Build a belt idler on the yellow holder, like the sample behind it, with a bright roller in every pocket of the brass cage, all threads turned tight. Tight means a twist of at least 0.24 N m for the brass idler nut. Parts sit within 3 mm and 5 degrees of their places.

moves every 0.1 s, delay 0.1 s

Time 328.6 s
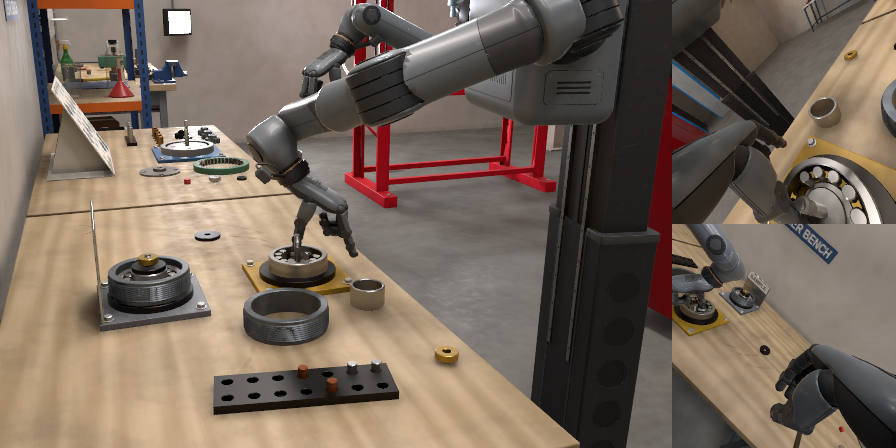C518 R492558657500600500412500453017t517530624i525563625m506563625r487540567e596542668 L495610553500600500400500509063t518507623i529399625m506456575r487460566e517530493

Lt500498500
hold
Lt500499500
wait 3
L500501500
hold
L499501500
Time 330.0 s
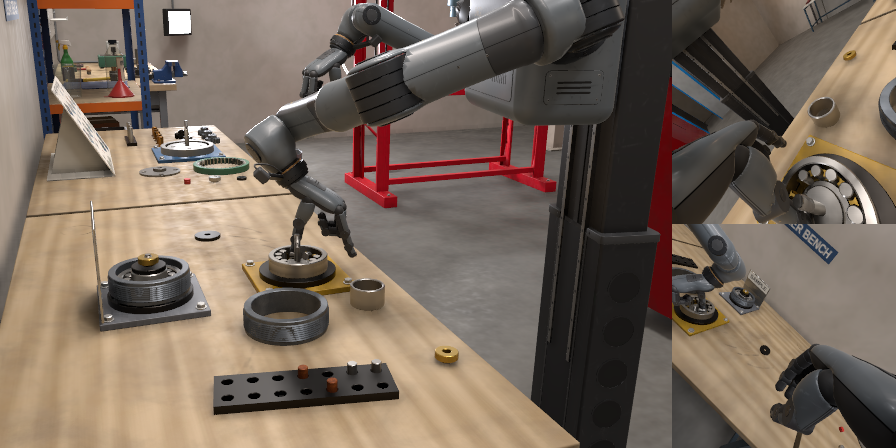C518 R492558657500600500412500453017t517530624i525563625m506563625r487540567e596542668 L494610552500600500400500510063t517507623i529398625m506456575r487460566e517530493

L497500499
L497500499t501501499
L497501499
Lt501499500
Lt501500500
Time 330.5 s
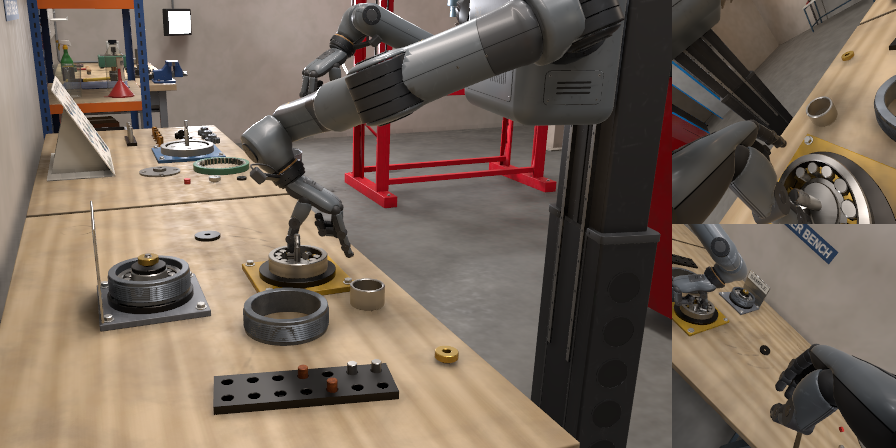C518 R492558657500600500412500453017t517530624i525563625m506563625r487540567e596542668 L492611552500600500400500509064t518507622i529398625m506456575r487460566e516530494

Lt500501500
hold
Lt499500500
hold
hold
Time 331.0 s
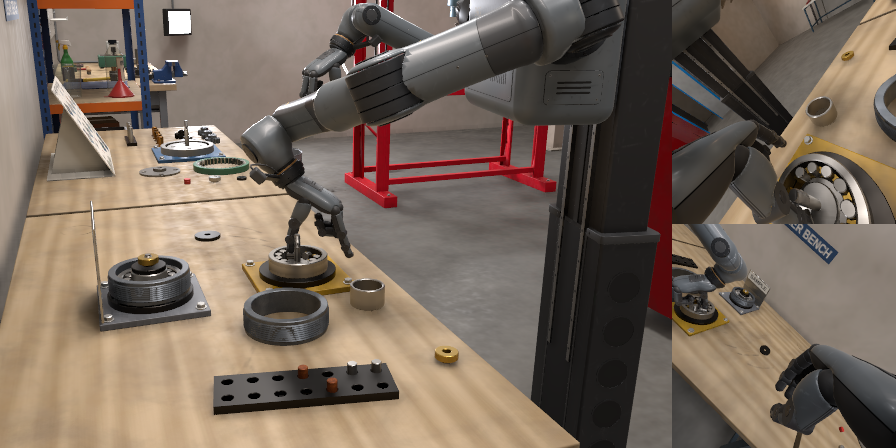C518 R492558657500600500412500453017t517530624i525563625m506563625r487540567e596542668 L492611552500600500400500509064t518508622i529398625m506456575r487460566e516530494

hold
hold
hold
hold
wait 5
L500499500
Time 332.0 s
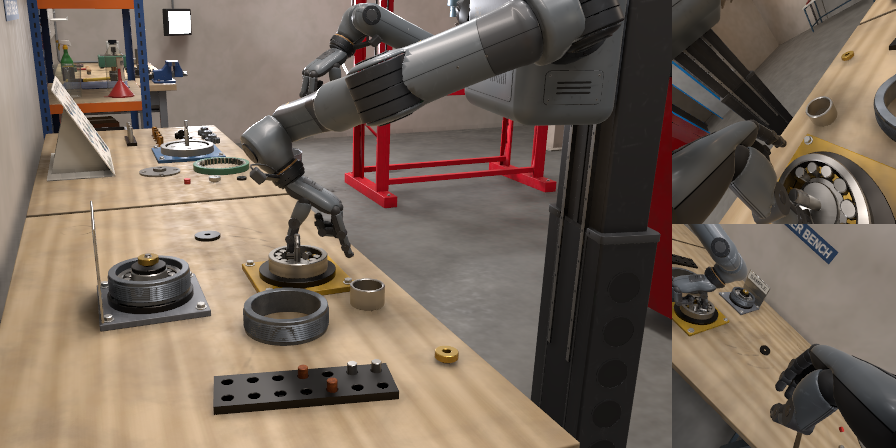C518 R492558657500600500412500453017t517530624i525563625m506563625r487540567e596542668 L492611552500600500400500509064t518508622i529398625m506456575r487460566e516530494

L500498500
L500497500
L500496501t499504500
L501496504t499505500
L503497508
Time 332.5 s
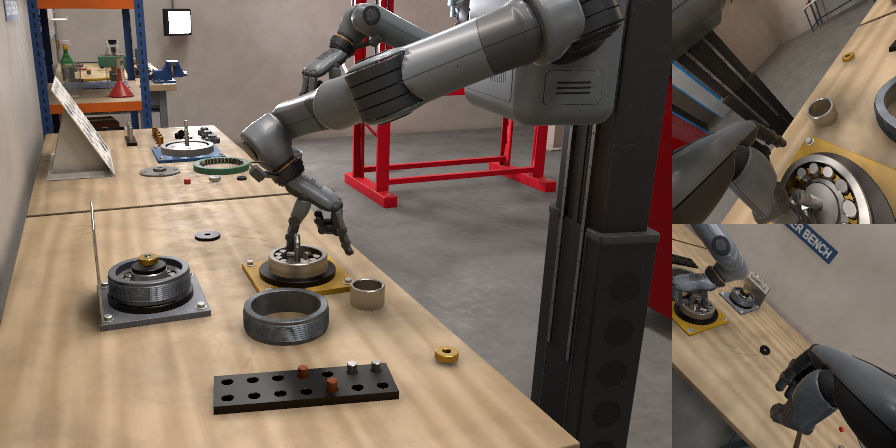C518 R492558657500600500412500453017t517530624i525563625m506563625r487540567e596542668 L492609552500600500400500509067t517510622i529398625m506456575r487460566e516529494

L504499510
L503500509
L502500505
L501500502
hold
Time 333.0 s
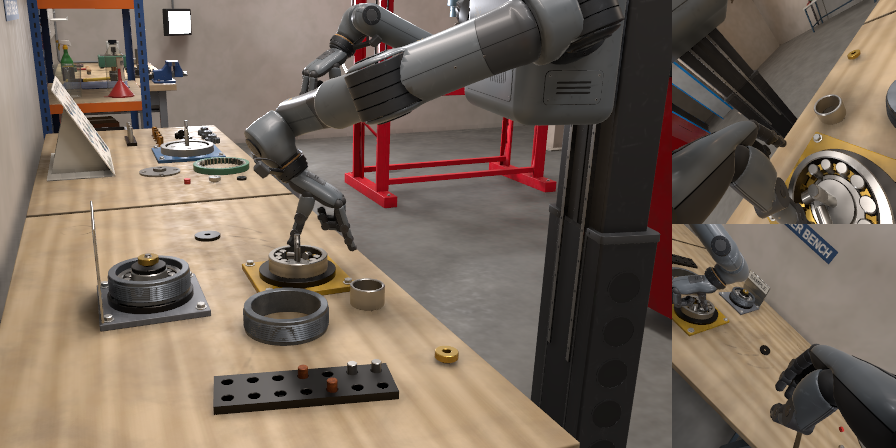C518 R492558657500600500412500453017t517530624i525563625m506563625r487540567e596542668 L494609556500600500400500509069t517513622i529397625m506456575r487460566e516530496

hold
L500493499
L500485500
L500479500
L500478500499498500500t500495501i500501500
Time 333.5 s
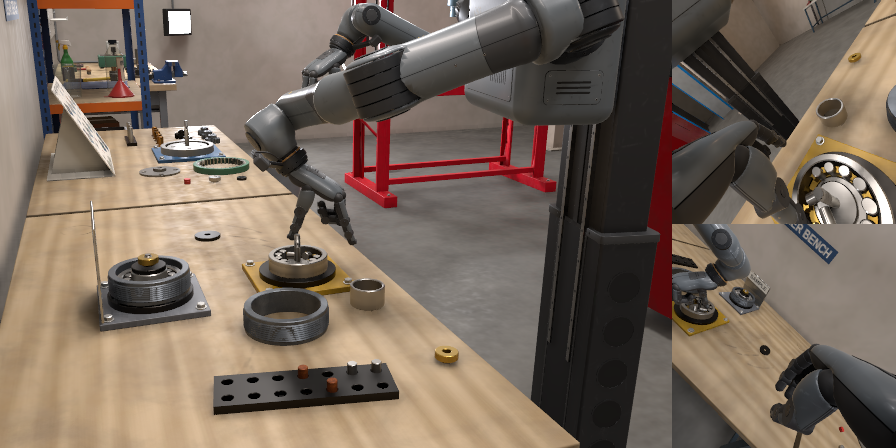C518 R492558657500600500412500453017t517530624i525563625m506563625r487540567e596542668 L494605556500600500400500509069t517513622i529397625m506456575r487460566e516529495

L498484499498492500500t500490502i499507501
L496490499497485499500t500486501i499510500e498494495
L494494499496482499500t500489501i499508499
L493495500496481499500
L493496500496481499500i500505499
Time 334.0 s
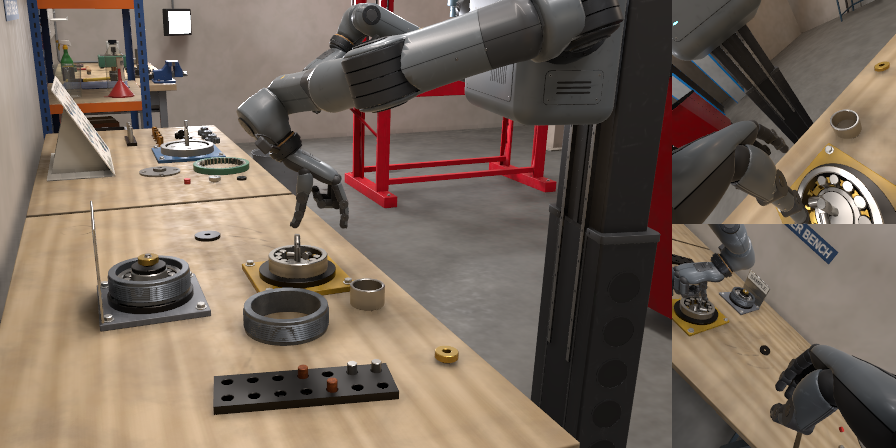C518 R492558657500600500412500453017t517530624i525563625m506563625r487540567e596542668 L492598556501600496400500491050t517500625i528410626m506456575r487460566e515525492

L493496500496481499500t500497498i499510500
L493496499496481499500t500492499i499511500
L492497499497481498500t500490500i499511500
L492497499497482498500t500490500i499512500
L492498499497482498500t500490500i499513500e500497494
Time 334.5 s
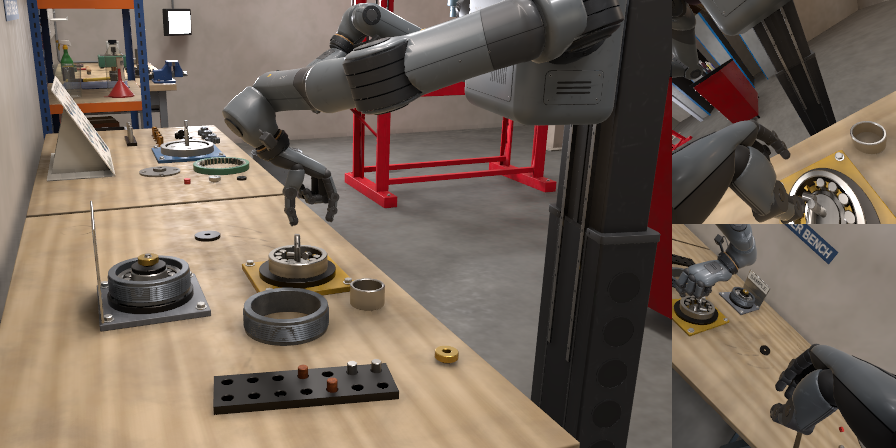C518 R492558657500600500412500453017t517530624i525563625m506563625r487540567e596542668 L488596556506599489410501456034t517490624i526422625m506456575r487460566e515525489

L491498499497482498500t500492500i499511500
L491499499497481497500t500492500
L491500499497481497500t500490500
L491500499498481497500t500499500i500503499
L491500499498481497500t500497499i499506498m500500498r500500499
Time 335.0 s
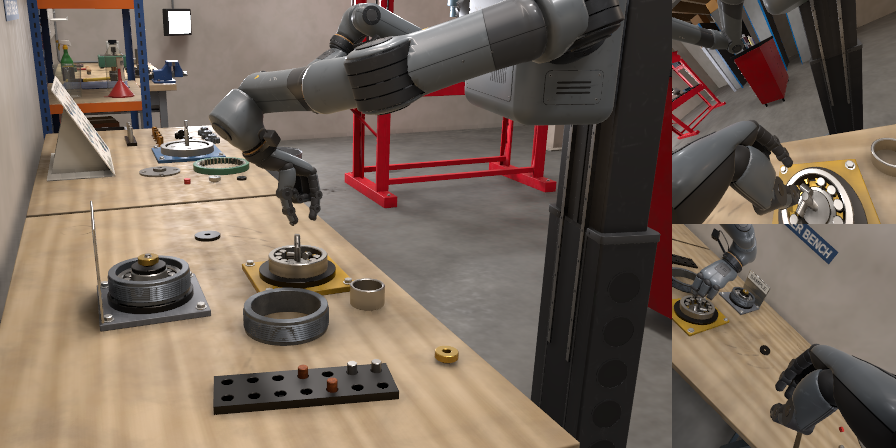C518 R492558657500600500412500453017t517530624i525563625m506563625r487540567e596542668 L484595555515598487430501428014t517477624i525437625m506456575r487460566e516525486

L492500498498482497500t500498500i500500499m500500501r500500501
L492501499498482497500t500495500i500498501m500500501e501499492
L491501499499481496500t499495500i500497501m500500501r500500501e502499491
L491502498499481496500t500497499i500502499m500500499r500500499
L492502498499482496500t500498500i500500499m500500499r500500499
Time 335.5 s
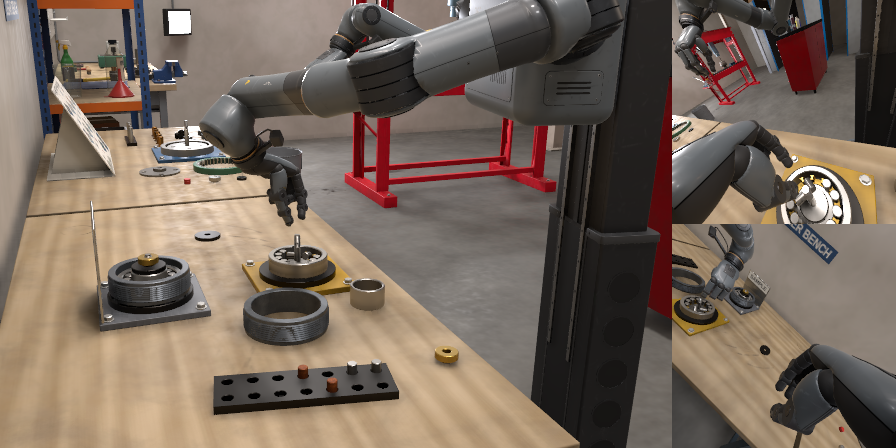C518 R492558657500600500412500453017t517530624i525563625m506563625r487540567e596542668 L479596555527596491463502407008t517471624i525438625m506456575r487460567e517525482

L492503498499481496500i500499500m500499500
L492503498500481496500i500498501m500500501
L492504498500481497500
L493503498500483497500
L496502499500489498500
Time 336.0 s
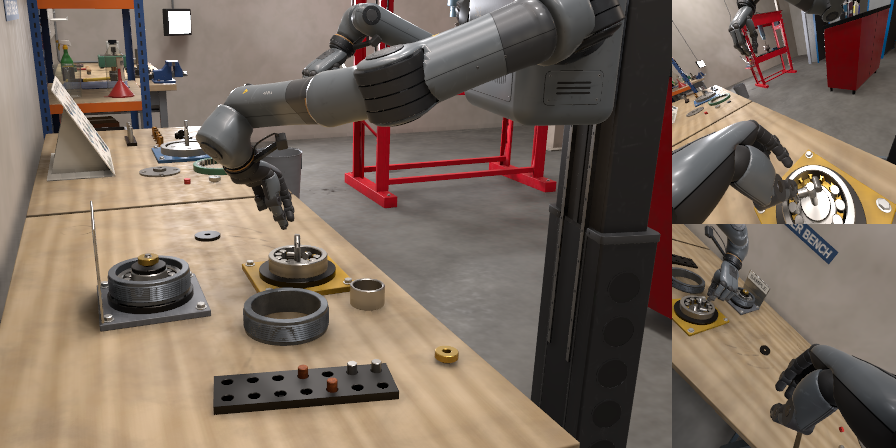C518 R492558657500600500412500453017t517530624i525563625m506563625r487540567e596542668 L475597554535594501497502400006t517470624i525437625m506456575r487460566e519527477

L498501499500496499500
hold
hold
L504507500e500499499
L507514498
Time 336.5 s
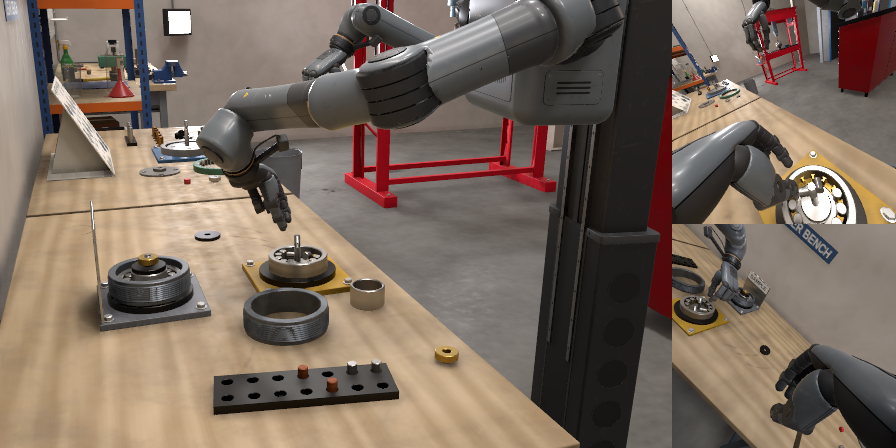C518 R492558657500600500412500453017t517530624i525563625m506563625r487540567e596542668 L474598554536593503503502400006t517470624i525437625m506456575r487460566e520528475

L506517498
L502518499
L500516500
L500513501
L500507500
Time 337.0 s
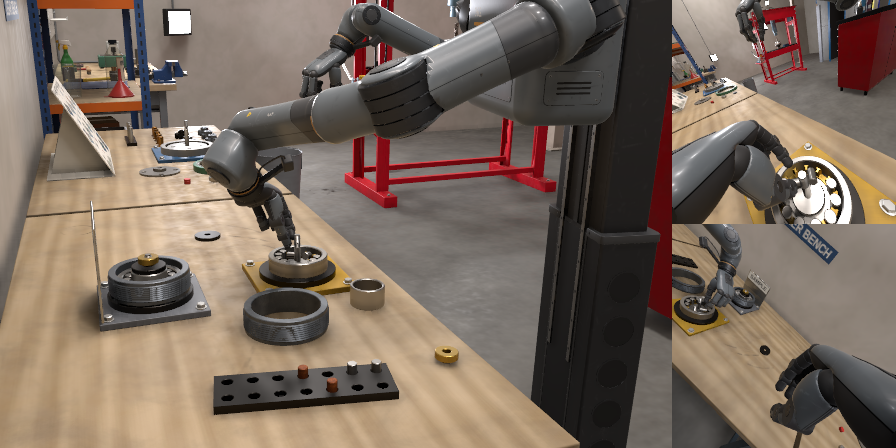C518 R492558657500600500412500453017t517530624i525563625m506563625r487540567e596542668 L476606553536593503503502400006t517470624i525437625m506456575r487460566e520531476

hold
hold
hold
hold
L500502500
L500505500
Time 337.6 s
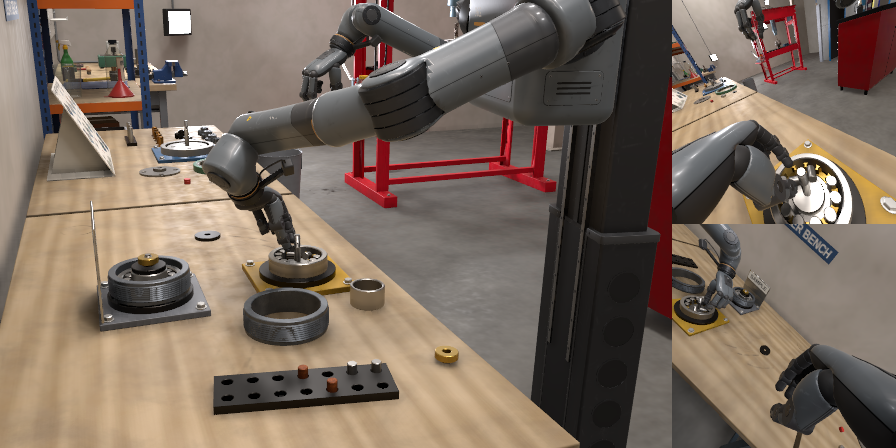C518 R492558657500600500412500453017t517530624i525563625m506563625r487540567e596542668 L476608553536593503503502400006t517470624i525437625m506456575r487460566e521532477

L501506499
L501506499
L500505500
L500505500
L500504500
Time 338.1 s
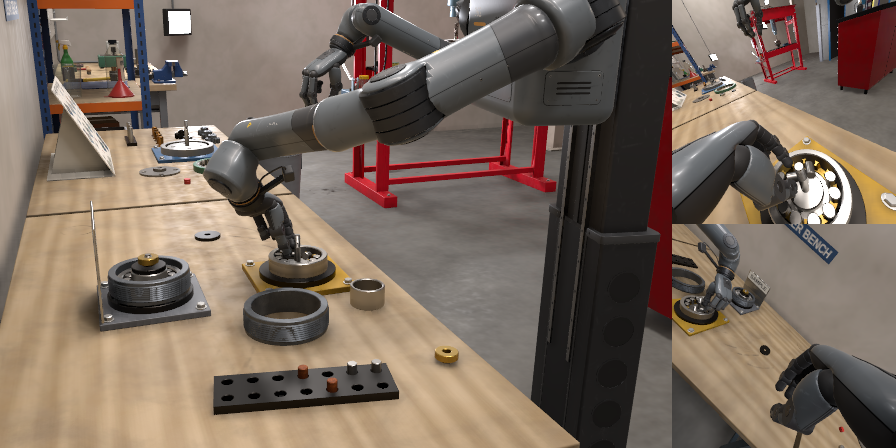C518 R492558657500600500412500453017t517530624i525563625m506563625r487540567e596542668 L477611553536593503503502400006t517470624i525437625m506456575r487460566e521533478

L500504500
L500503500
L500503500
L500502500
L500503500
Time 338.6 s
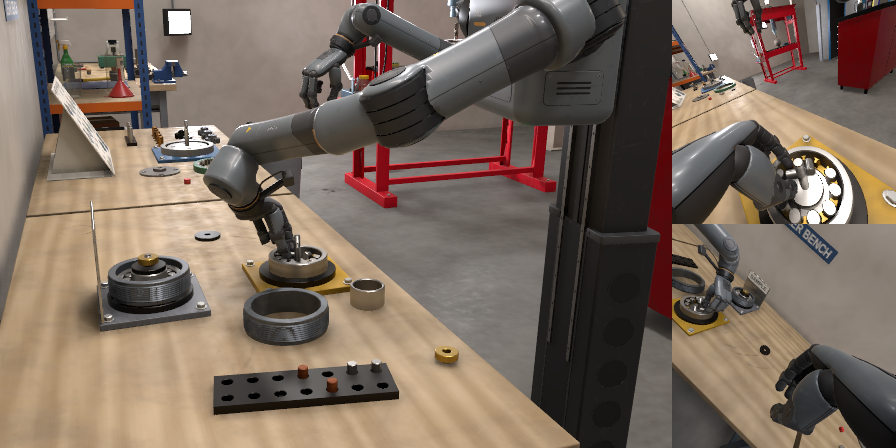C518 R492558657500600500412500453017t517530624i525563625m506563625r487540567e596542668 L476613553536593503503502400006t517470624i525438625m506456575r487460566e521534479

hold
L500500500
Li500498501
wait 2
Li500498500
Li500498500
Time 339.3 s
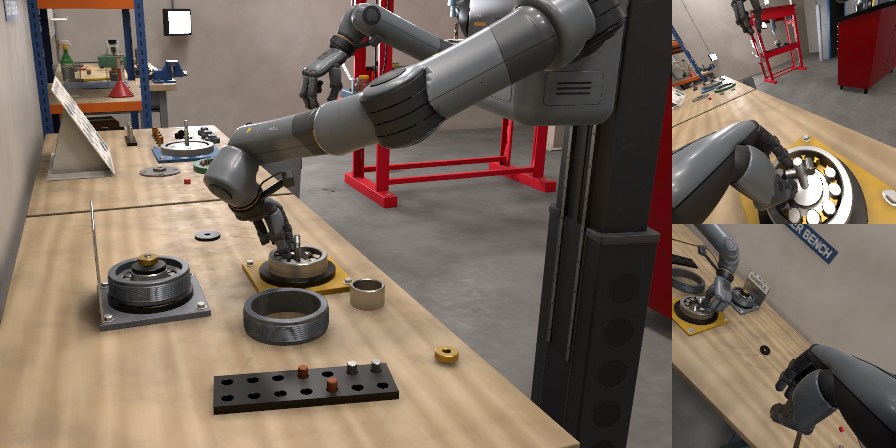C518 R492558657500600500412500453017t517530624i525563625m506563625r487540567e596542668 L477613553536593503503502400006t517470624i525438625m506456575r487460566e521535479

Lt500497500i500503500
Lt500495500i500504500
L500501500t500495500i500505500
L500501500t500495500i500505500
Lt500499499i500502499
Lt500495498i500505498m500500498r500500499
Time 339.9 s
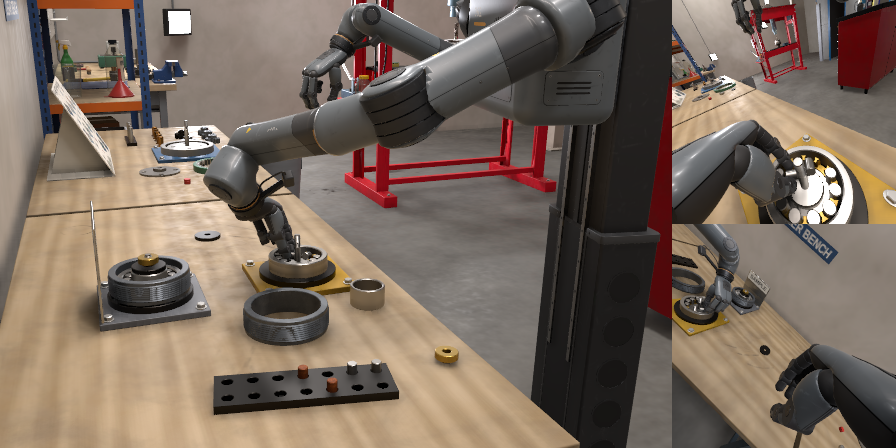C518 R492558657500600500412500453017t517530624i525563625m506563625r487540567e596542668 L476613553536593503503502400001t517466624i525442625m506456575r487460566e521535479

Lt500493497i499506497m500500497r500500497
Lt500493498m500500497
Lm500500497r500500497
Lt501494499m500500497r500500497
L500499500t501495499i499504499m500500497
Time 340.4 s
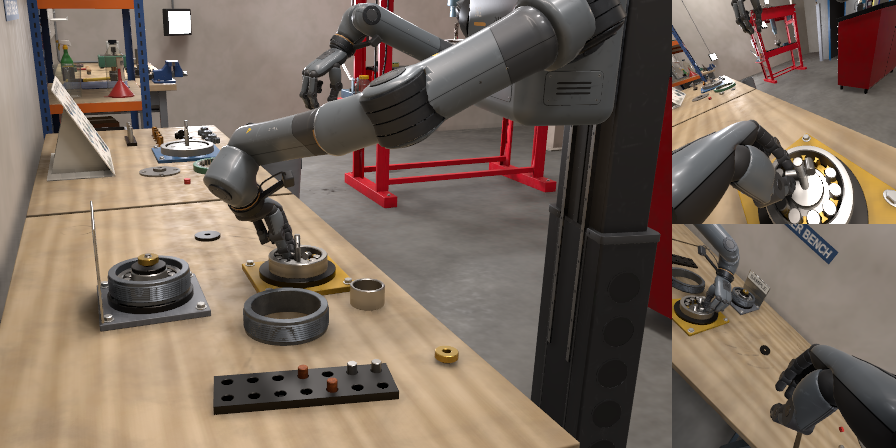C518 R492558657500600500412500453017t517530624i525563625m506563625r487540567e596542668 L477613553536593503503502400000t516465623i524443624m506456572r487460563e521535479

L500497500t501496499m500500497r500499497
L499495500i500503499m500500497
L499493500t502497499m500500499r500499500
L500491500r500500501
L499489500
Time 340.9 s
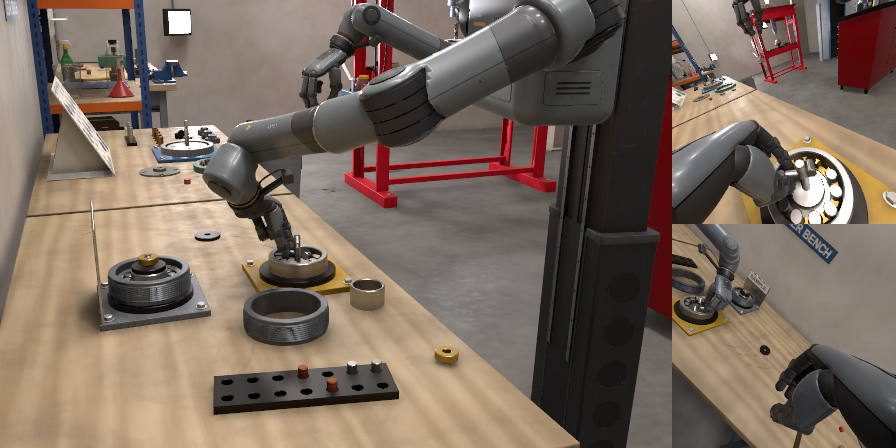C518 R492558657500600500412500453017t517530624i525563625m506563625r487540567e596542668 L476611553536593503503502400000t516465623i524442625m506456568r487459560e521534478

L497488501
L497489501
hold
L500498500
hold
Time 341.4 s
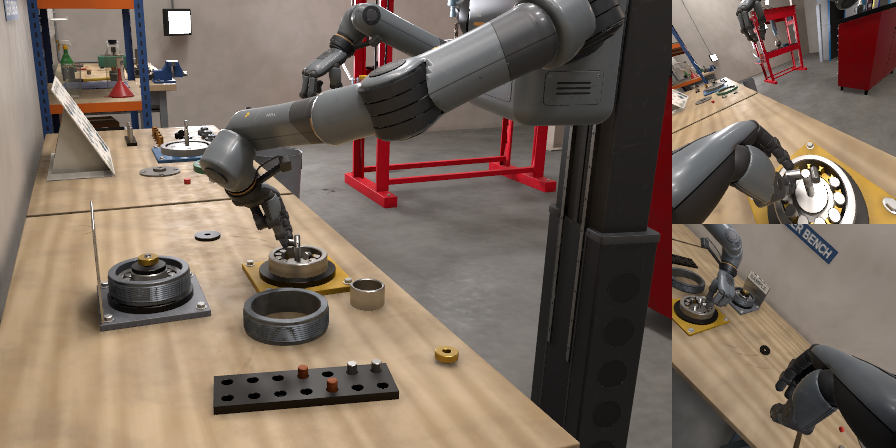C518 R492558657500600500412500453017t517530624i525563625m506563625r487540567e596542668 L475606553536593503503502400000t517465623i524442625m506456568r487459561e520532477

hold
L500493500
L500485500500500501500
L501480504502500506500
L502480509504500511500
L504483514504499515500e504488480
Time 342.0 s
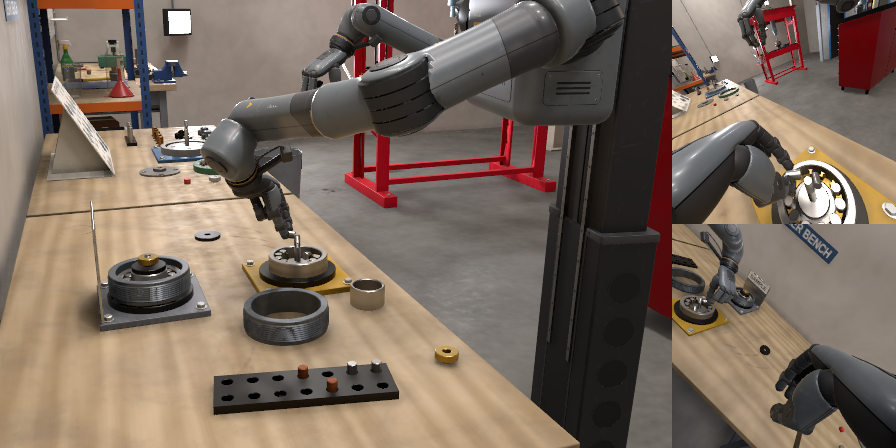C518 R492558657500600500412500453017t517530624i525563625m506563625r487540567e596542668 L475601554533594504503503400000t517465623i524442625m506456568r487459561e521530474

L504488519504499517500
L504493521505499518500
L505496522505499517500t499499500m500500501
L504498522504498517500t499502501i500498501m500500507r500501506
L503499514503499511500t499499501i500501501
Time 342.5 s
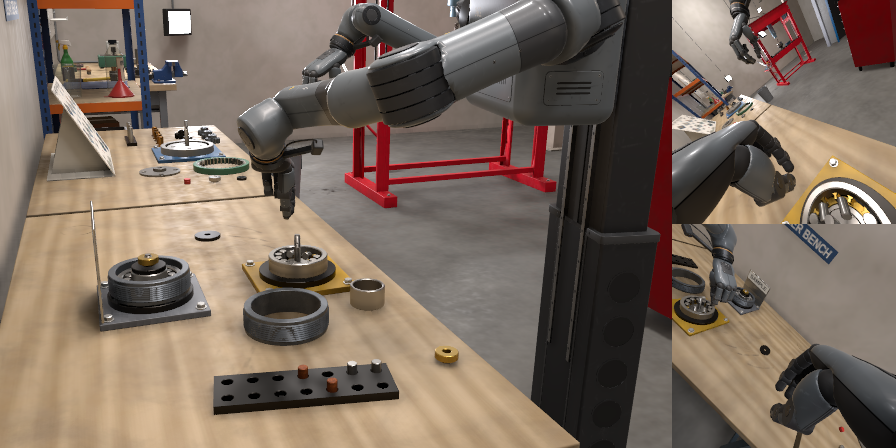C518 R492558657500600500412500453017t517530624i525563625m506563625r487540567e596542668 L476595564503599512502512401000t518462622i524445624m506456568r487459561e523526466

hold
Lt500496500i500503500
L500500500t500499500i500501500
L501500498499505499500t500508500i501492500
L502500496499513499500
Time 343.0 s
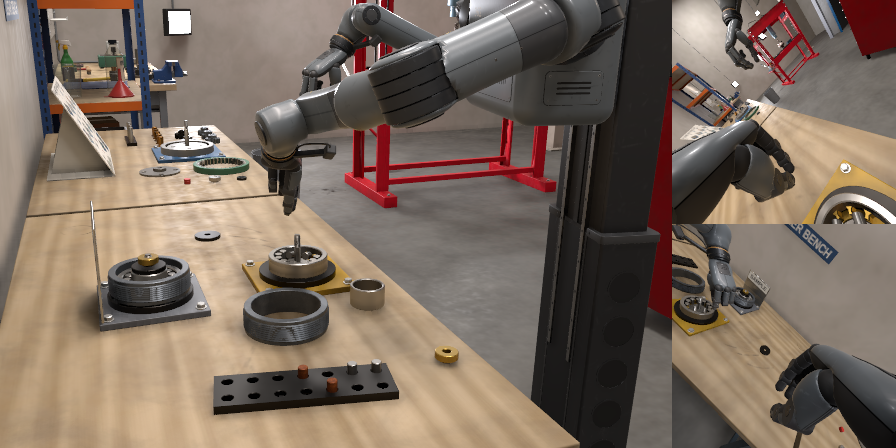C518 R492558657500600500412500453017t517530624i525563625m506563625r487540567e596542668 L476595568493599514502514401000t517461623i524446625m506456575r487460566e523526466

L503499495499517498500
L504499496498518497500
L503499495498518498500
L503499495498518498500
L504500495497518498500
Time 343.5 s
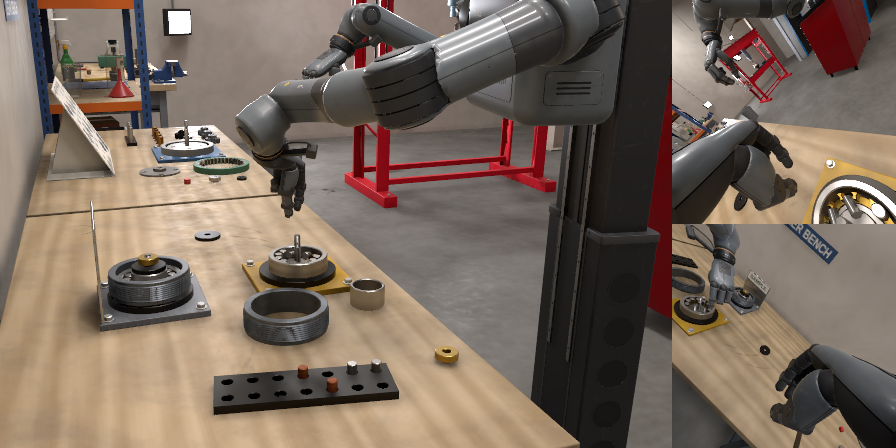C518 R492558657500600500412500453017t517530624i525563625m506563625r487540567e596542668 L478595566500599512474512404005t517469623i525438625m506456575r487460566e521527470

L504500496497518498500e492496518
L504499496498518498500
L503499495497518499500
L503500495497518499500
L504500495497518499500
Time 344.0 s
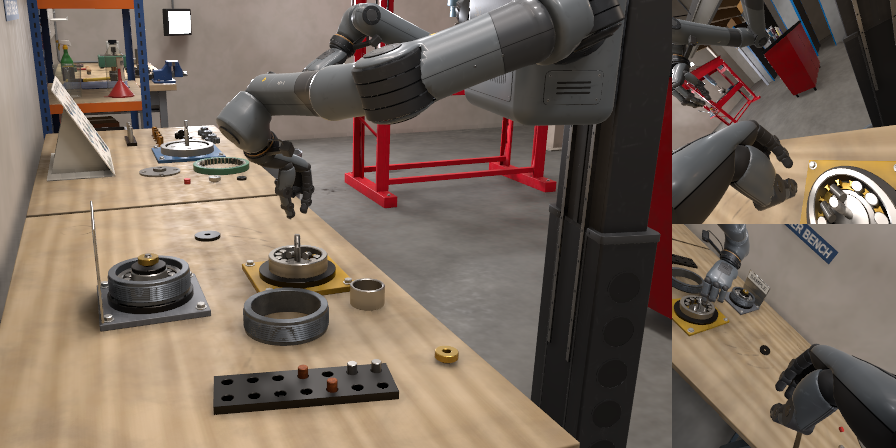C518 R492558657500600500412500453017t517530624i525563625m506563625r487540567e596542668 L480595563506600507444509418005t517469623i525438625m506456575r487460566e518526479

L504501495497518499500
L504501495497518500500
L504501496497518500500
L504501496496518500500e495494520
L504502495496518500500e496494519
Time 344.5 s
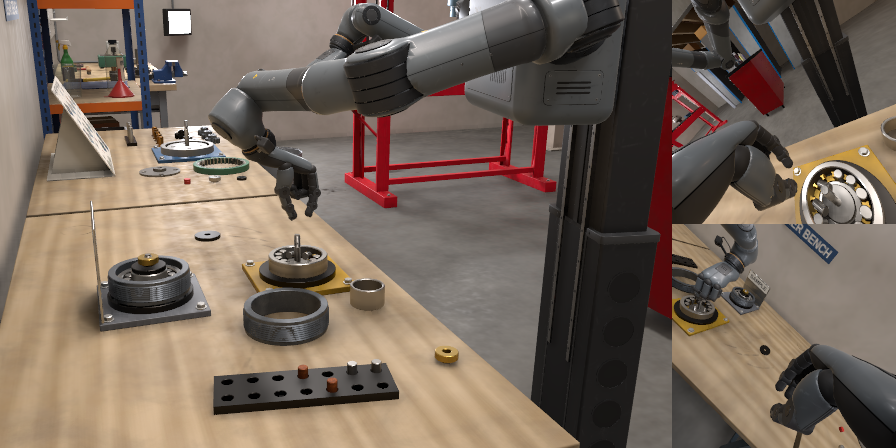C518 R492558657500600500412500453017t517530624i525563625m506563625r487540567e596542668 L482595560509600500420507441005t517469623i525438625m506456575r487460566e515526489

L504502495497518500500e497496518
L505502496497518500500
L504503496497518501500
L504503496497518501500
L504503495497518501500
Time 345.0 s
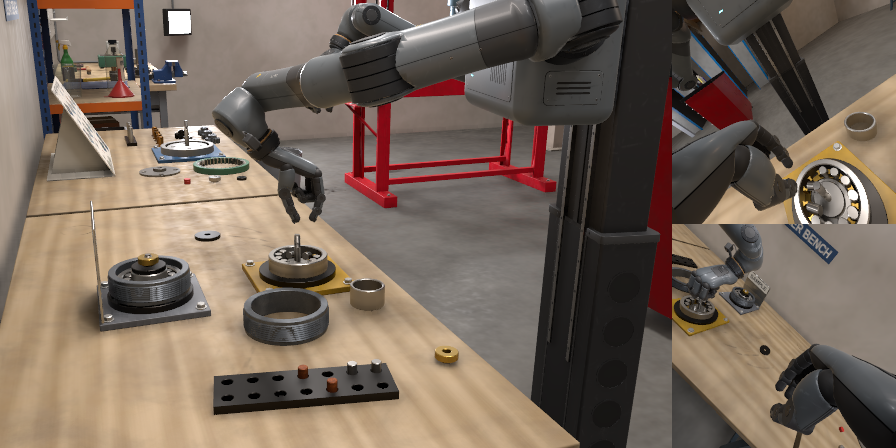C518 R492558657500600500412500453017t517530624i525563625m506563625r487540567e596542668 L485596557507599491405504470005t517469623i525438625m506456575r487460566e514524498

L504504496497517501500
L504505496497517502500
L503508495498513501500
L500514495
L499517495
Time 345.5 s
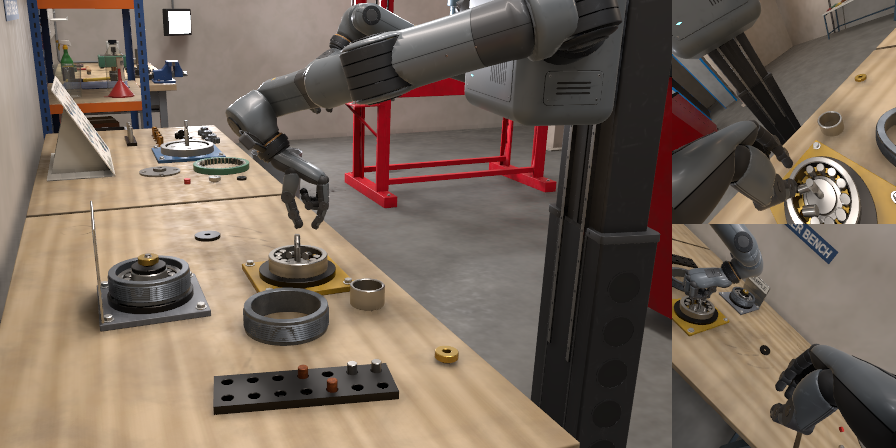C518 R492558657500600500412500453017t517530624i525563625m506563625r487540567e596542668 L486599555501599486400501500005t517469623i525438625m506456575r487460566e514524503

L499517498e502504507
L500515500500500501500
L500512500
L501507500
hold
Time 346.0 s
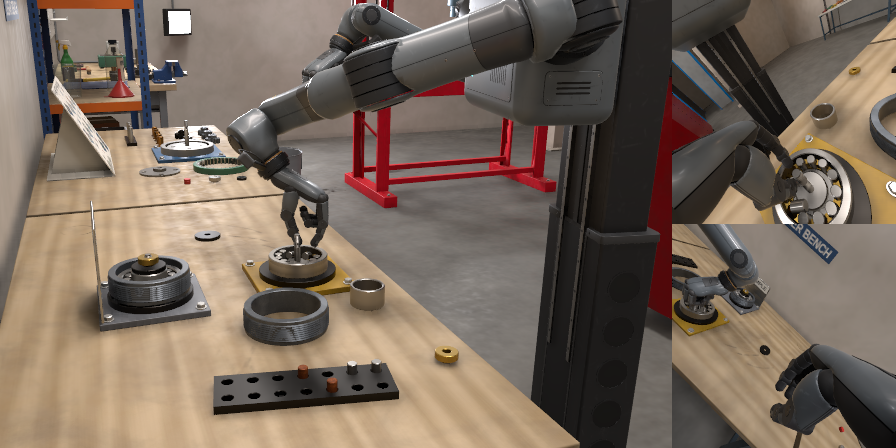C518 R492558657500600500412500453017t517530624i525563625m506563625r487540567e596542668 L486607554501599485400501501005t517469623i525438625m506456575r487460566e516527506

hold
hold
L499502500
L499504500
L499505500
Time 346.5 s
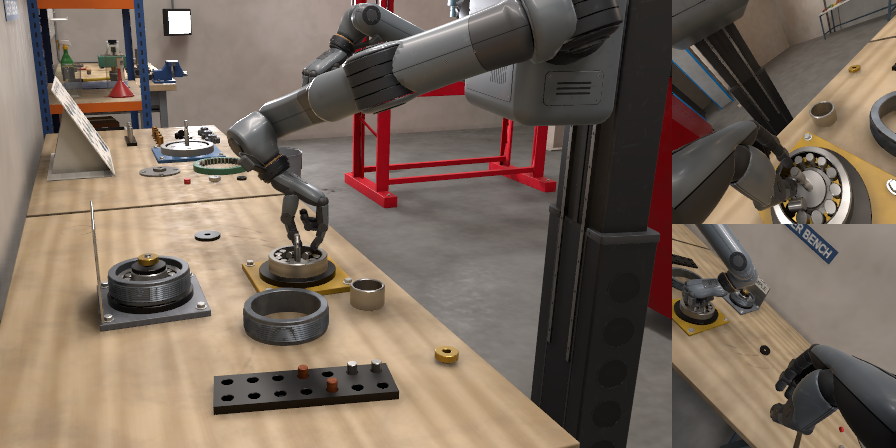C518 R492558657500600500412500453017t517530624i525563625m506563625r487540567e596542668 L486608554500599485400501501005t517469623i525438625m506456575r487460566e516528507

L499505500
L500506500
L500506500
L500504500
L500503500
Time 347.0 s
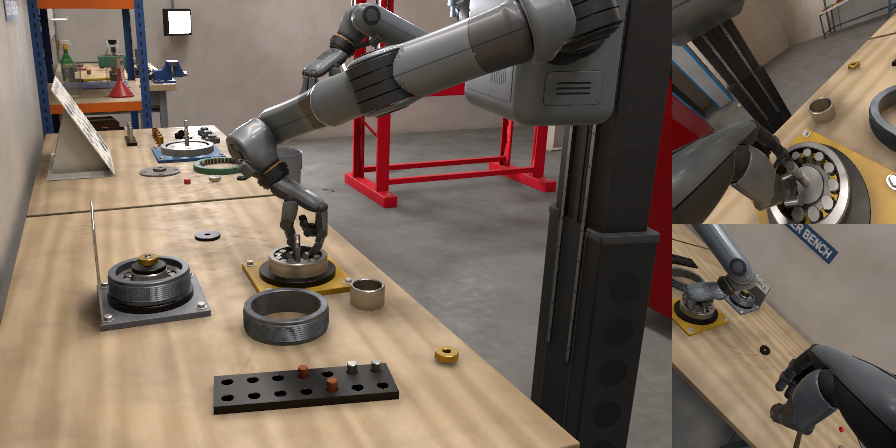C518 R492558657500600500412500453017t517530624i525563625m506563625r487540567e596542668 L485612554500599485400501501005t517469623i525438625m506456575r487460566e517529509

L500503500
L500503500
L500503500
L500503500
L500503500t499503501
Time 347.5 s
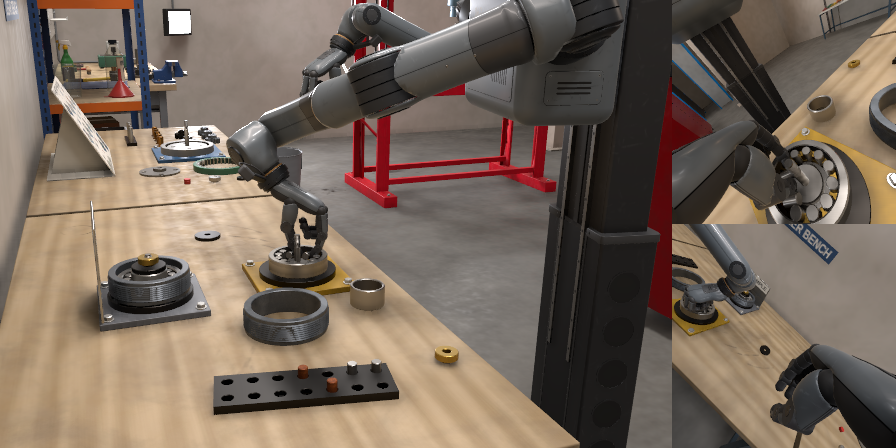C518 R492558657500600500412500453017t517530624i525563625m506563625r487540567e596542668 L486613554500599485400501501003t517467623i525439624m506456575r487460566e517530510

L500503500i500499501
L500500500i500498501
Lt499504501
Lt499504501i500497501
Lt499505501i500496501
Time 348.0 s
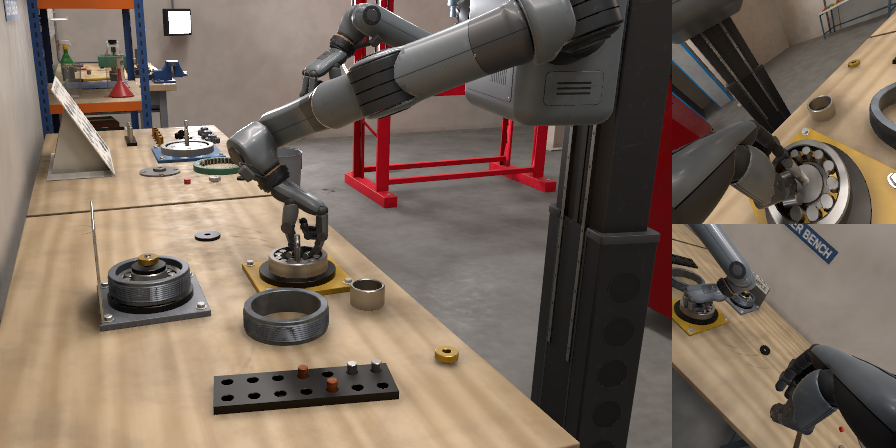C518 R492558657500600500412500453017t517530624i525563625m506563625r487540567e596542668 L486613554501599485400501501003t517467623i525440624m506456575r487460566e517530510

hold
hold
Lt499497501i499503501
Lt500496500
Lt500497500i500499500
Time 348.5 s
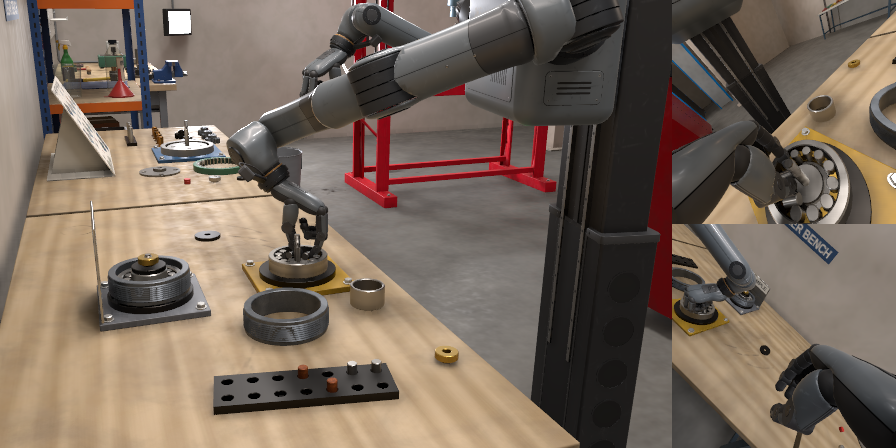C518 R492558657500600500412500453017t517530624i525563625m506563625r487540567e596542668 L486613554500599485400501501002t517467624i525440626m506456575r487460566e517530510

Lt501496499i500504498m500500499
Lt501494498i500507497m500500497r500500497
hold
Lt501493498i500508498m500500497r500500497
Lm500500497r500500497
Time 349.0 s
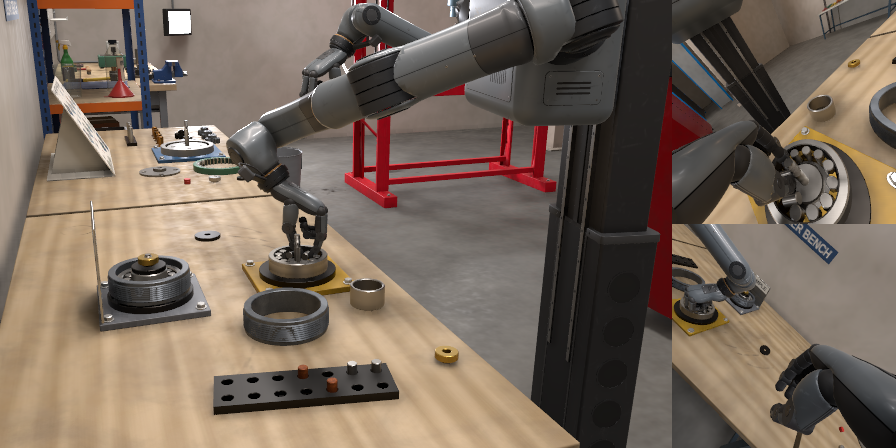C518 R492558657500600500412500453017t517530624i525563625m506563625r487540567e596542668 L485613554500599485400501501000t517465624i525441625m506456572r487460564e517530510

Lm500500497r500500497
Lm500500497r500500497
hold
Lm500500497r500499498
hold
hold
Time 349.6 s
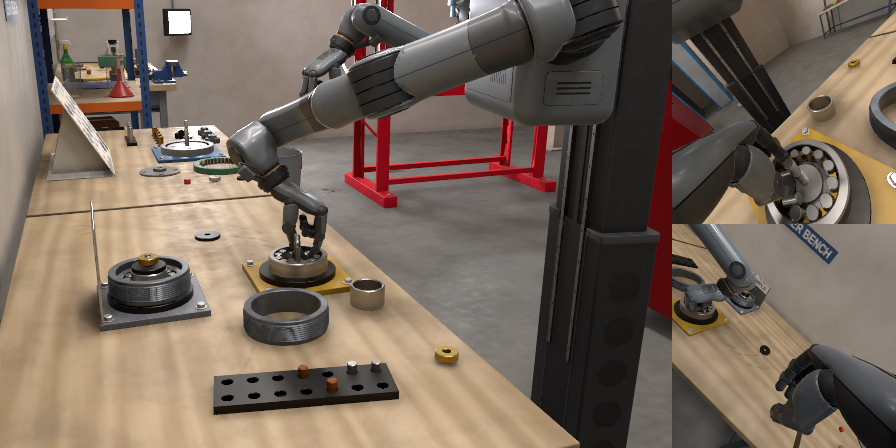C518 R492558657500600500412500453017t517530624i525563625m506563625r487540567e596542668 L486613554500599485400501501000t517465624i525441625m506456567r487459560e517530510

L500499500
L500497500
L500495500
L500494500
L500493499
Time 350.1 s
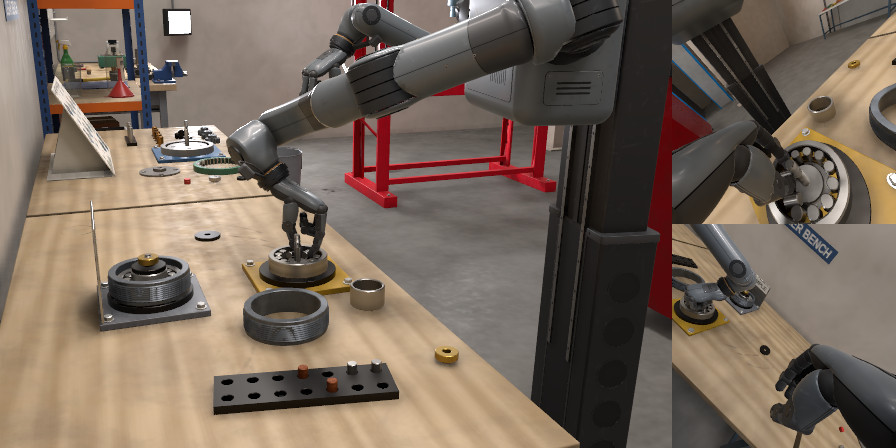C518 R492558657500600500412500453017t517530624i525563625m506563625r487540567e596542668 L485612554500599485400501501000t516465624i525442625m506456566r487459559e517530509

L500494499
L500496500
hold
hold
hold
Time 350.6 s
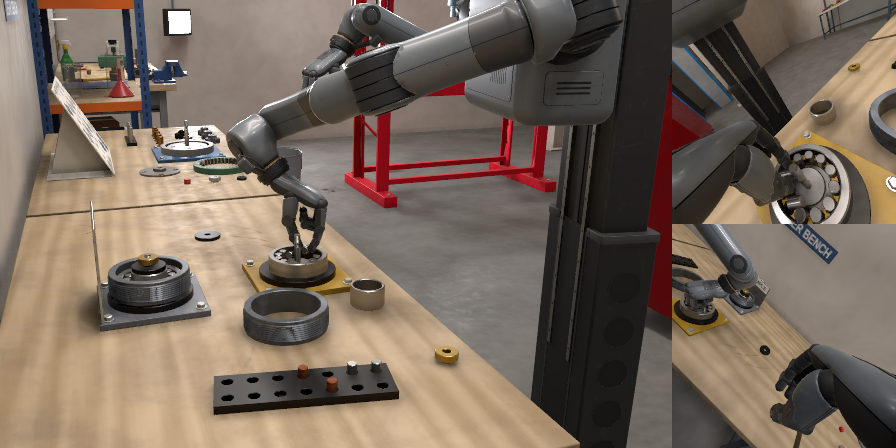C518 R492558657500600500412500453017t517530624i525563625m506563625r487540567e596542668 L485609554500599485400501501000t516465624i525442625m506456566r487459559e516529508

L501492500
L501483499500499500500
L500473499500494500500
L500467500500488500500
L500462501501484500500e494482475
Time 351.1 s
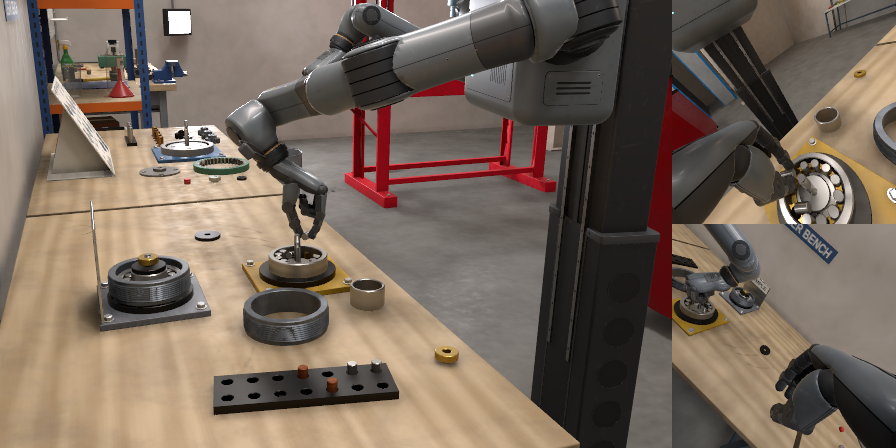C518 R492558657500600500412500453017t517530624i525563625m506563625r487540567e596542668 L485601554501599485400500495000t516465624i525442625m506456566r487459559e515526504

L500460502501482500500
L500459504501481499500
L500460505501481499500
L500460507501481500500
L500461508501481500500e500483481
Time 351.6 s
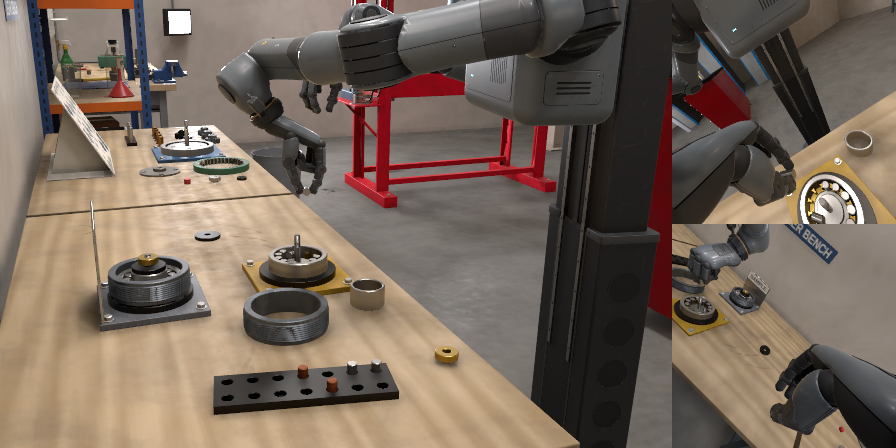C518 R492558657500600500412500453017t517530624i525563625m506563625r487540567e596542668 L485580556505599488407500462000t516465624i525442625m506456566r487459559e513517491

L501462510501482500500e500481484
L501462513501482501500
L501464517501481501500
L501467521501481500500
L502476527501481500500t503493498m500499499r500499499
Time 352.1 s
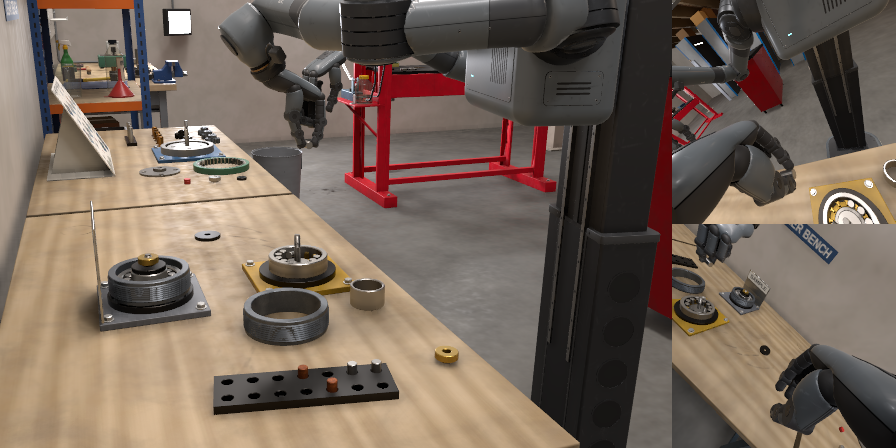C518 R492558657500600500412500453017t517530624i525563625m506563625r487540567e596542668 L486559564507599492426499433000t516465624i525442625m506456566r487459559e513509483

L502487532501482501500
L502503533501482501500e498497508
L501518531501481501500
L501529525501481501500
L502535519501482502500
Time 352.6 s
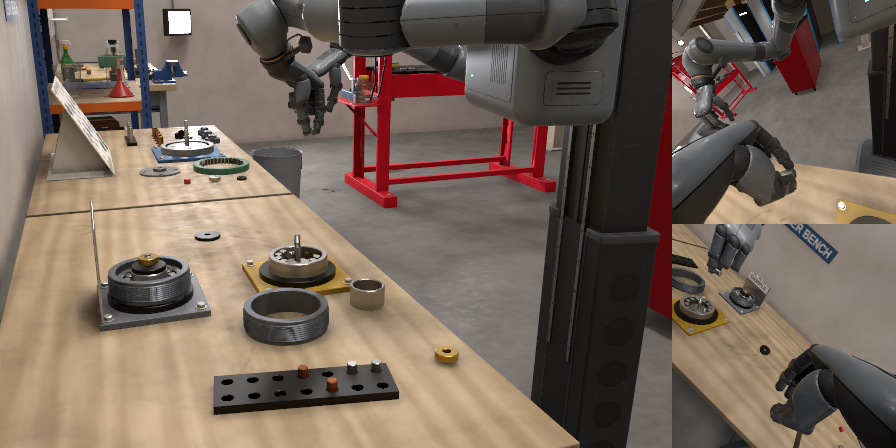C518 R492558657500600500412500453017t517530624i525563625m506563625r487540567e596542668 L487559580508600495453499412001t517465624i525441625m506455565r487458558e512506486

L501538515501482502500
L501539512501481502500e502510496
L501540510501481502500e502508496
L500541508500481502500e502509498
L500542506500481501500e502509499
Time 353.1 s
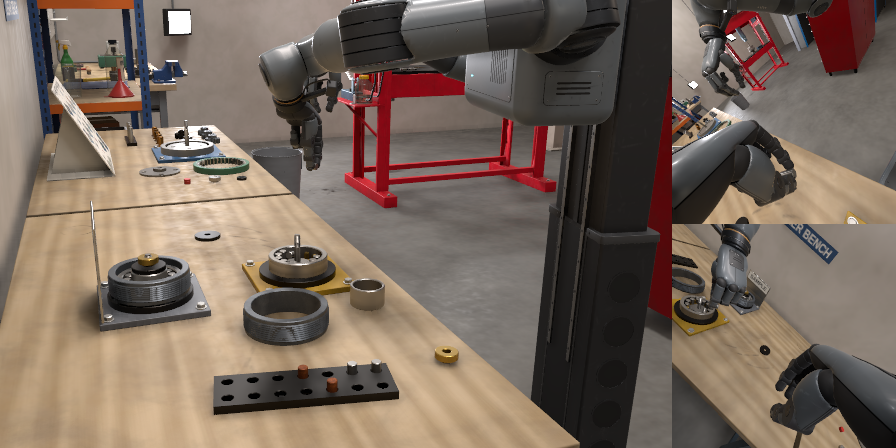C518 R492558657500600500412500453017t517530624i525563625m506563625r487540567e596542668 L487579588507600498486499401001t517465624i525441625m506455565r487458558e513512486

L500541505500482502500e502511501
L501542504500482502500
L501542503500482502500
L501541502500481502500
L501540502500482502500
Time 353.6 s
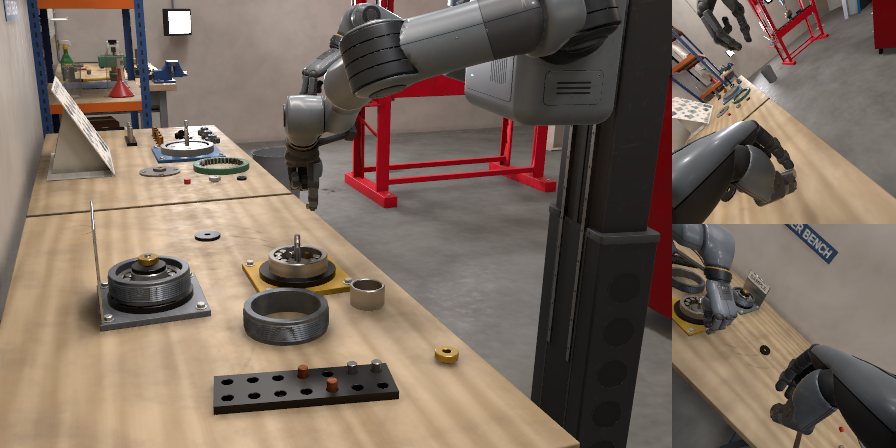C518 R492558657500600500412500453017t517530624i525563625m506563625r487540567e596542668 L487601590506600500521499402001t517465624i525441625m506455565r487458558e514519487

L500537500500484502500
L501533500500487502500
L500525499
L500518499500498501500
L500510499
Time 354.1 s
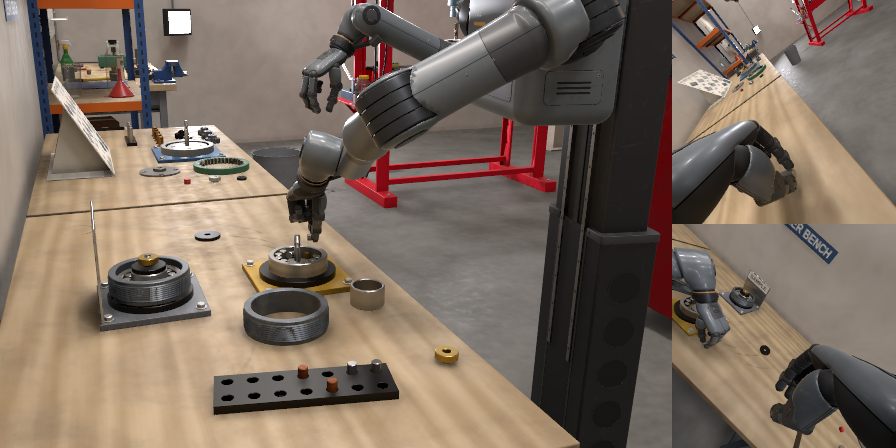C518 R492558657500600500412500453017t517530624i525563625m506563625r487540567e596542668 L487617591504600501541499409001t517465624i525441625m506455565r487458558e520537488

hold
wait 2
L500501500
L500503500
L500505500
L500505500
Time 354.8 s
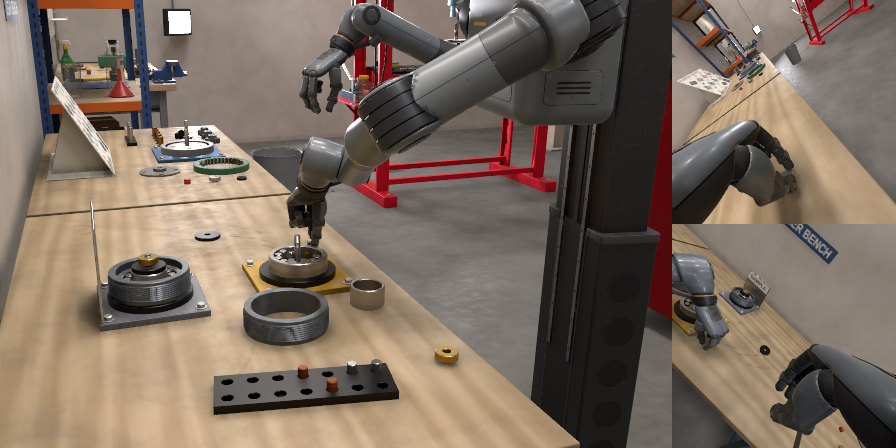C518 R492558657500600500412500453017t517530624i525563625m506563625r487540567e596542668 L487619591503600501542499409001t517465624i525441625m506455565r487458558e521539489

L500504500
L500503500
L500503500
L500504500
L500504499
